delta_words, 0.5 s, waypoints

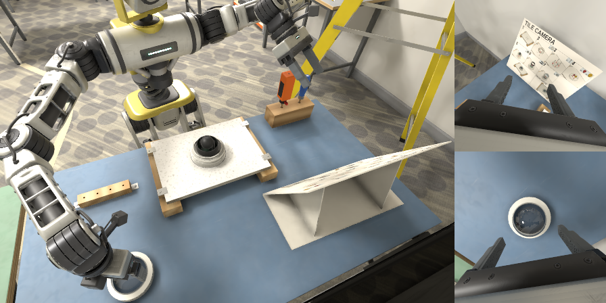R -252 610 133, -1 100 1, 100 1 -9, 108. L 234 366 572, 60 64 -47, -62 0 -79, 72. Base. Camera 705, 1 77 64, 100 -1 0

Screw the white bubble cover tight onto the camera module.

R right 1 down 50 away 14 tipnear 1 L right 0 B500500500
